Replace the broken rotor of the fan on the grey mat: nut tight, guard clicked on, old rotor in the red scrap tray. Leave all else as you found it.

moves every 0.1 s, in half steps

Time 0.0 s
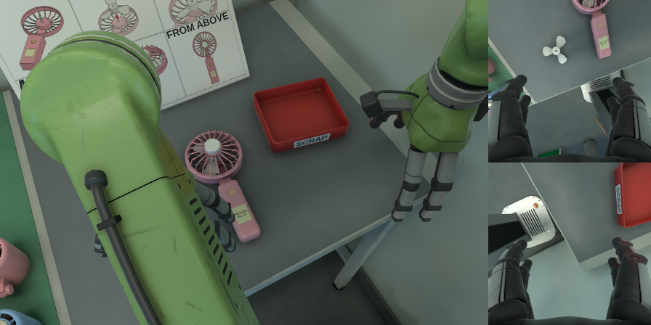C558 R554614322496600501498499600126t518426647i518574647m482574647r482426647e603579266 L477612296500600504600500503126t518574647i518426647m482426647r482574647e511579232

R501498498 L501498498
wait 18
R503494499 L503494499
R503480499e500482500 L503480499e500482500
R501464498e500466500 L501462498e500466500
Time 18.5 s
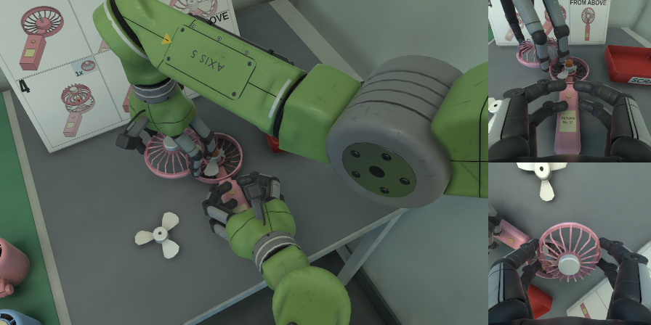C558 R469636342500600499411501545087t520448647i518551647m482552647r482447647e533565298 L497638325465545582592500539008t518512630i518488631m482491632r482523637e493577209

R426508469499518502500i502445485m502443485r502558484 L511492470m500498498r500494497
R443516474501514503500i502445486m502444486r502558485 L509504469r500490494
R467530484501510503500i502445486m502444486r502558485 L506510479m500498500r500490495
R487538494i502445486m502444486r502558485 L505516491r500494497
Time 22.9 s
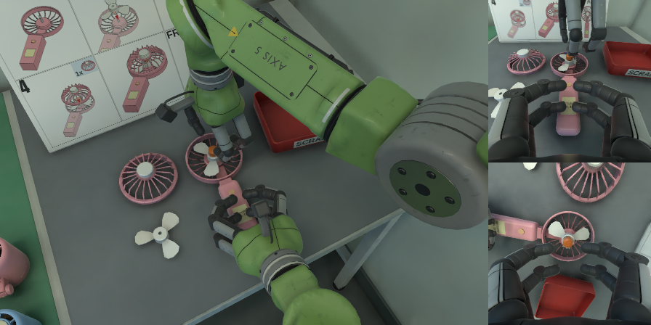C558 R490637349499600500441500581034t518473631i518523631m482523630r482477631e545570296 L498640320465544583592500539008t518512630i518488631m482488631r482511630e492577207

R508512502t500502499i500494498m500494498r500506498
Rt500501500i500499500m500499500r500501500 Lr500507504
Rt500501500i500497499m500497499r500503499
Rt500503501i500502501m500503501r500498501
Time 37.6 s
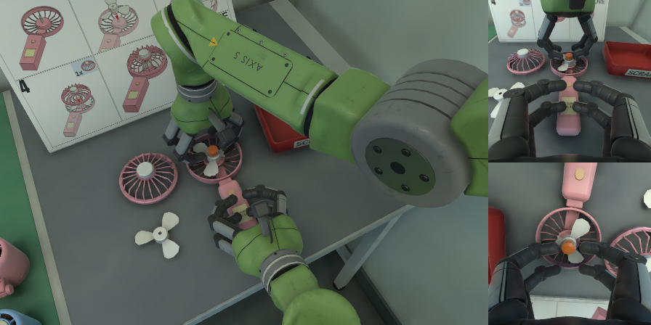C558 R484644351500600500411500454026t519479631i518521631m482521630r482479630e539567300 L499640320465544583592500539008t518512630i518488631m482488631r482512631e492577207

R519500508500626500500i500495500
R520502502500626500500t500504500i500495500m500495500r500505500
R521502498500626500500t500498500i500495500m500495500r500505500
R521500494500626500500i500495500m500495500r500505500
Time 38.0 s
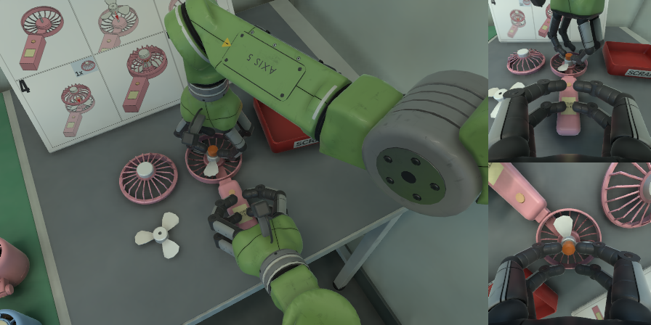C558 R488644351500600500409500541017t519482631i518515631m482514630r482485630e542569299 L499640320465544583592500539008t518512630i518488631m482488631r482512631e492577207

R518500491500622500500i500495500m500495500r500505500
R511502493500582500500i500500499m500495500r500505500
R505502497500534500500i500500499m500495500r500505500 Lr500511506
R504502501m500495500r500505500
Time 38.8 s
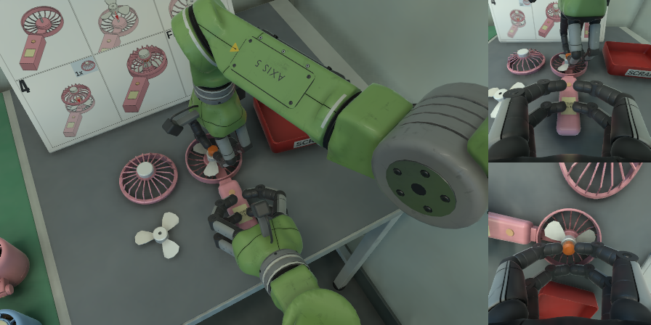C558 R490644350500600500438500578013t519484630i518514630m482506630r482494629e545571297 L499640320465544583592500539008t518512630i518488631m482488631r482512631e492577207

R499500502500482500500t500510495i500484490m500486490r500514490
R494500506500436500500t500511495i500483491m500485491r500515491
R488500511500394500500
R486500510497378501500
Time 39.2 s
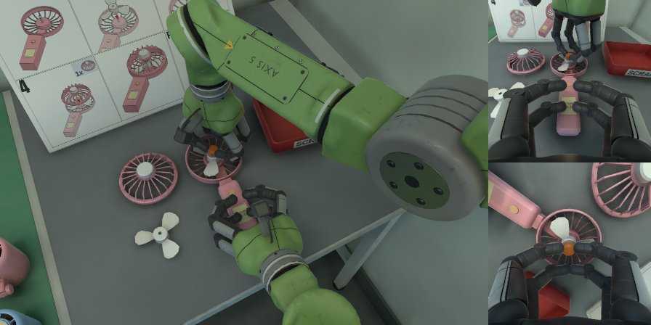C558 R488644350500600500412500548011t519486630i518513630m482506630r482494630e543570298 L499640320465544583592500539008t518512630i518488631m482488631r482512631e492577207

R484500505498374499500
R482500503500374500500
R484500499500374500500
R485500495499374502500
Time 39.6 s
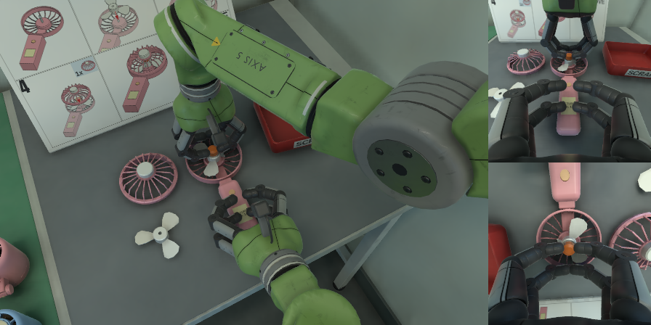C558 R484644350501600499412500452011t519486630i518513630m482506630r482494630e540567300 L499640320465544583592500539008t518512630i518488631m482488631r482512631e492577207

R486500491500374500500
R489500488500374500500
R491500487500374500500
R494500486499374502500
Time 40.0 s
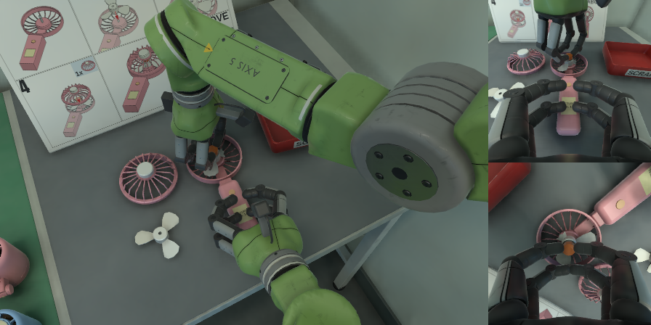C558 R483644347501600500483500401011t519486630i518513630m482506630r482494630e539567299 L499640320465544583592500539008t518512630i518488631m482488631r482512631e492577207

R498500485499374502500
R503500484500374500500
R507500485500374500500
R510500486500372500500
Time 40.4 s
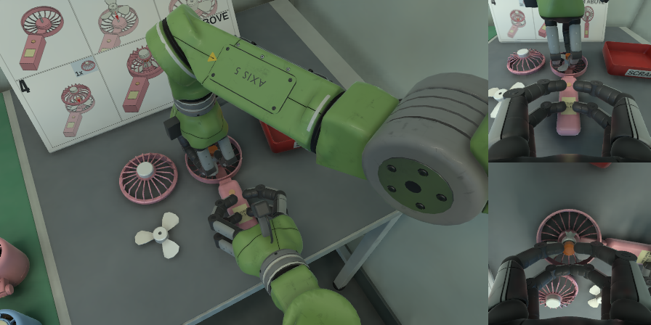C558 R484644344500600500566500425011t519486630i518513630m482506630r482494630e541567296 L499640320465544583592500539008t518512630i518488631m482488631r482512631e492577207

R512500489500374500500
R515500492500374500500
R518500495500374500500
R519500500500374500500
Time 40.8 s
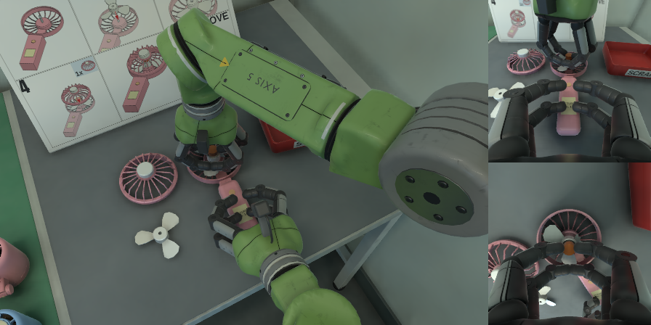C558 R487644343500600501600500505011t519486630i518513631m482506630r482494630e544567294 L499640320465544583592500539008t518512630i518488631m482488631r482512631e492577207

R518500503498374499500
R517500507498374499500
R515500511500374500500t500506496i500489494m500491494r500509494
R512500514500374500500t500501499i500498499m500498499r500502499
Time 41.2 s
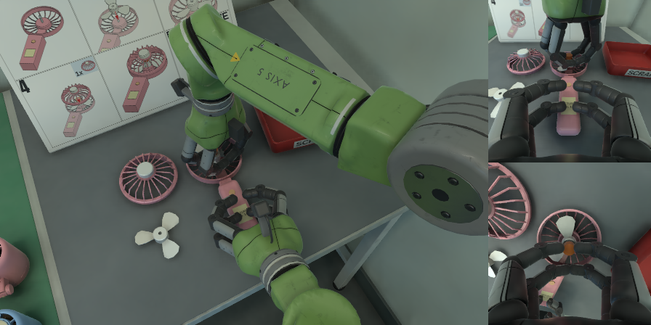C558 R490644344500600501559500581012t519486630i518513631m482506630r482494630e546567294 L499640320465544583592500539008t518512630i518488631m482488631r482512631e492577207

R509500513500392500500t500499500i500501500m500501500r500499500
R506500508500438500500t500498500i500501500m500502500r500498500
R503500503500478500500t500498500i500501500m500502500r500498500
Rt500497500i500502500m500502500r500498500
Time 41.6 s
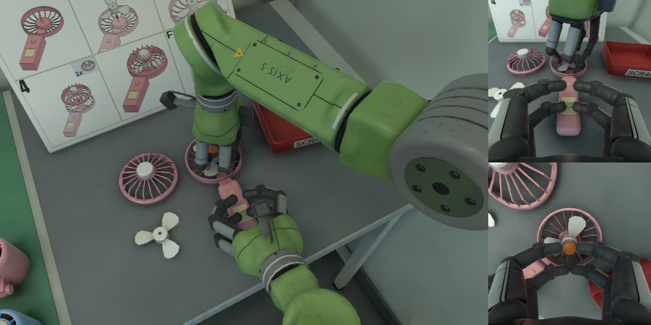C558 R491644346500600500523500597017t519483630i518516631m482508630r482492630e546566294 L499640320465544583592500539008t518512630i518488631m482488631r482512631e492577207

Rt500494500i500507499m500510500r500490500
R499502502t499493500i500510499m500513500r500487500
Rt499497500i500506499m500512500
Ri500501500
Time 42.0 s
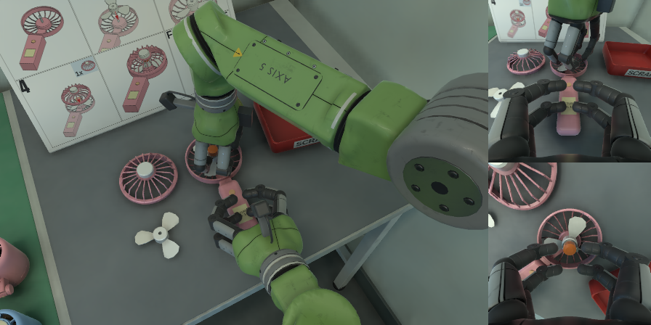C558 R491644346500600500523500597031t518477630i518524630m482519630r482481630e546566294 L499640320465544583592500539008t518512630i518488631m482488631r482512631e492577207

R501500498500524500500e500486500 Le501504503
R499500491500570500500
R493500487500608500500i500499500r500499500
R490502486499624502500
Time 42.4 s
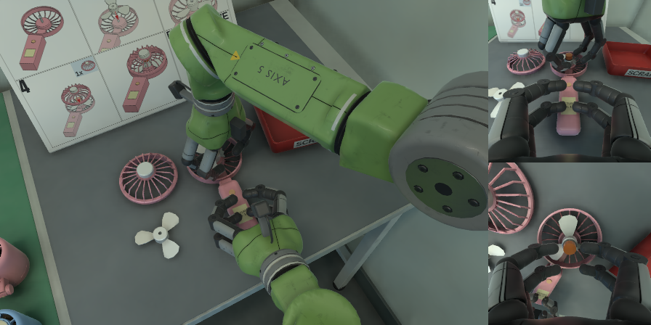C558 R489644344500600501570500572028t518478630i518522630m482522630r482479630e546565294 L499640320465544583592500539008t518512630i518488631m482488631r482512631e492577207

R485500489499626502500
R483502493500626500500
R482500499500626500500
R482502503500626500500
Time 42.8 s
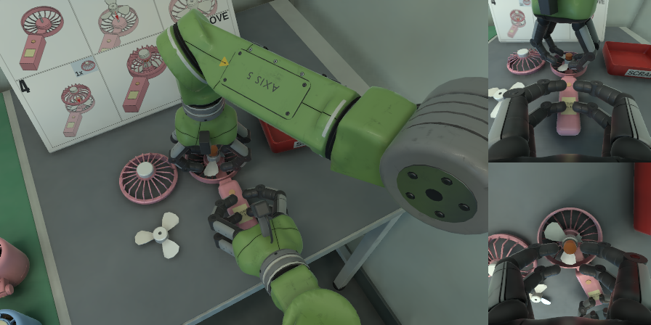C558 R486644342500600501600500491028t518478630i518522630m482522630r482478630e544566294 L499640320465544583592500539008t518512630i518488631m482488631r482512631e492577207

R481500507500626500500
R484500510500626500500
R488500513499626502500
R490500518499626502500
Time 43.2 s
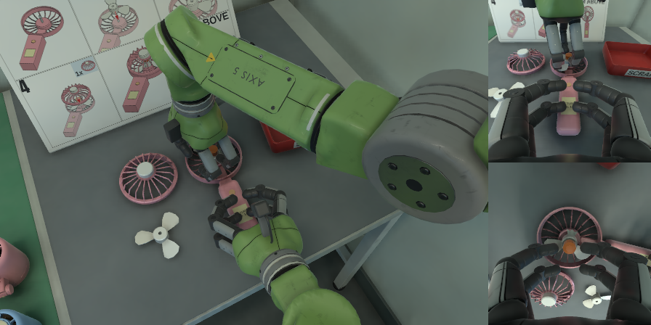C558 R483644344500600501555500416028t518478630i518522630m482522630r482478630e541566296 L499640320465544583592500539008t518512630i518488631m482488631r482512631e492577207

R494500521500626500500
R498500520500628500500
R502500520500626500500
R507500519500626500500
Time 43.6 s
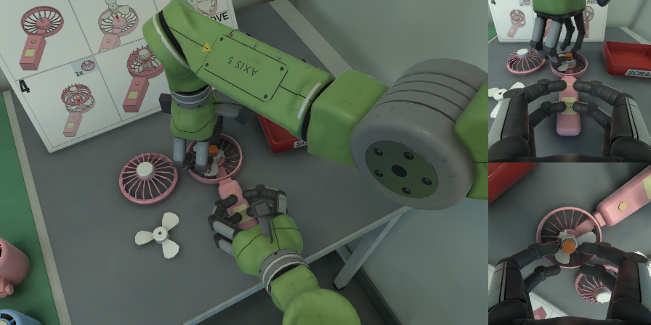C558 R482644348501600500469500405028t518478630i518522630m482522630r482478630e539566299 L499640320465544583592500539008t518512630i518488631m482488631r482512631e492577207

R511500520500626500500
R514502517500626500500
R515500513500626500500t500505500i500495500m500495500r500505500
R519500508500626500500
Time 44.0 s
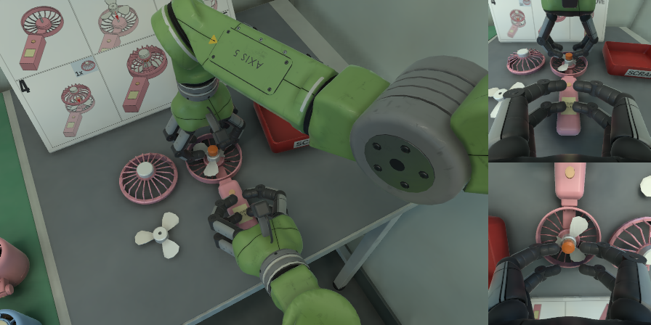C558 R485644351501600500406500465024t518481630i518520631m482520630r482480630e539566300 L499640320465544583592500539008t518512630i518488631m482488631r482512631e492577207

R522500505500626500500i500495500
R521502500500626500500t500502500i500495500m500495500r500505500
R520502498500626500500t500497500i500495500m500495500r500505500
R519500493500626500500i500495500m500495500r500505500
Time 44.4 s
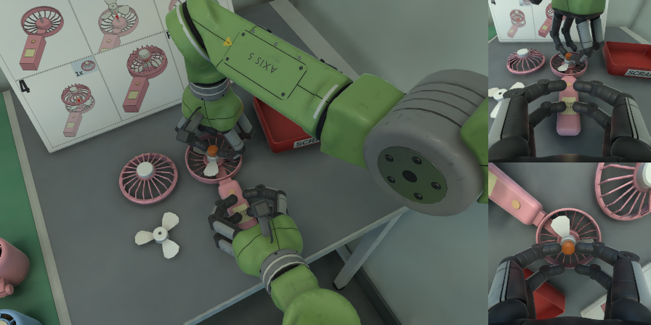C558 R488644351500600499414500552017t518481630i518515631m482514630r482486630e542569299 L499640320465544583592500539008t518512630i518488631m482488631r482512631e492577207

R515500492500604500500i500495500m500495500r500505500
R508502494500558500500i500501500m500495500r500505500
Ri500501499m500495500r500505500
Rm500495500r500505500
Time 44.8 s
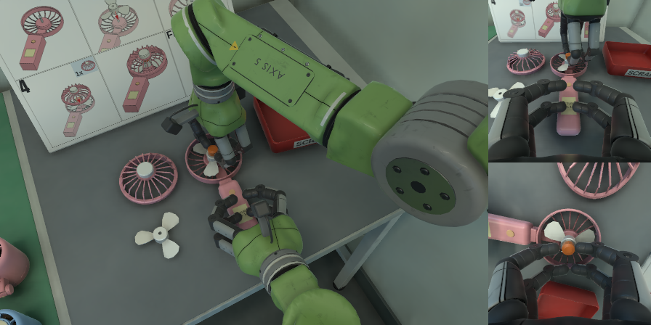C558 R490644350500600500439500579019t518480630i518515631m482509630r482492630e544570297 L499640320465544583592500539008t518512630i518488631m482488631r482512631e492577207

Rm500495500r500505500
Rt500504500i500496499m500498499r500502499
R499500504500480500500t500508498i500492496m500495496r500505496
R495500509500436500500t500510496i500487494m500490493r500510493
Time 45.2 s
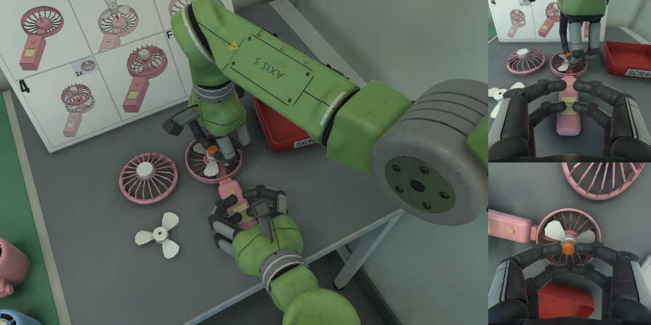C558 R489644350500600500431500573014t518484630i518514630m482506630r482494630e544570297 L499640320465544583592500539008t518512630i518488631m482488631r482512631e492577207

R489500509500394500500i500488493m500490493r500510493
R485500508500376500500t500508496i500486493m500489493r500511493
R484500505500374500500t500508497
R485500502499374502500
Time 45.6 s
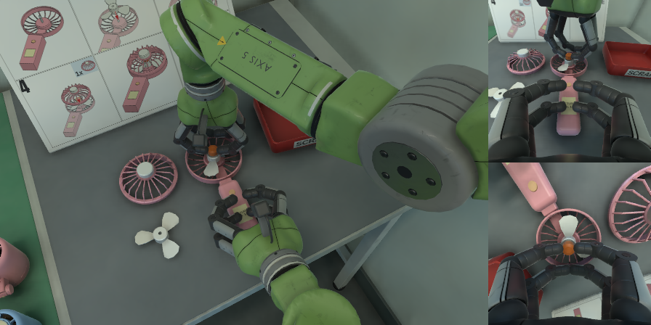C558 R486644351500600500400500495013t518485630i518513630m482506629r482494629e541568299 L499640320465544583592500539008t518512630i518488631m482488631r482512631e492577207

R484500497499374502500
R485500493500374500500
R488500492500374500500
R491500489500374500500
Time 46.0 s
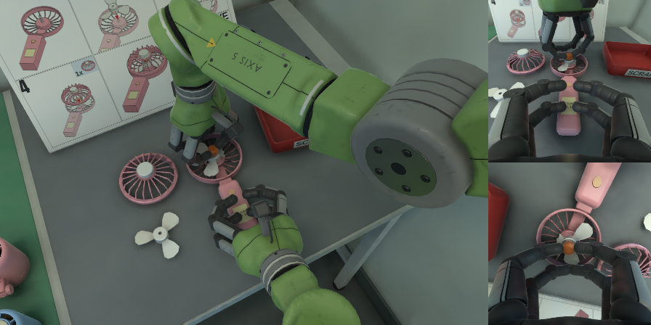C558 R483644349501600500441500419012t518485630i518513631m482506629r482494629e539566300 L499640320465544583592500539008t518512630i518488631m482488631r482512631e492577207

R494500486500374500500
R496500484500374500500
R500500485500374500500
R505500485500374500500
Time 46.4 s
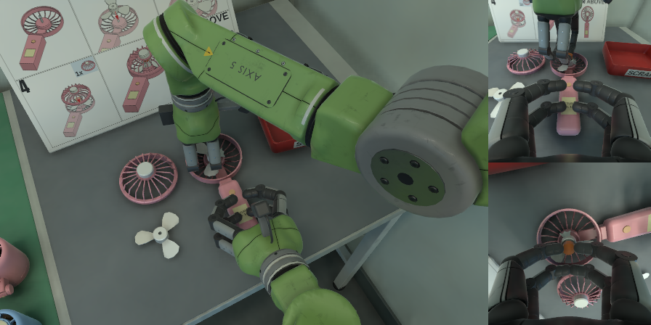C558 R483644345501600500526500404012t518485630i518514631m482506629r482494629e540566297 L499640320465544583592500539008t518512630i518488631m482488631r482512631e492577207

R509500486500374500500
R512500489500374500500
R515500492500374500500
R516500495500372500500
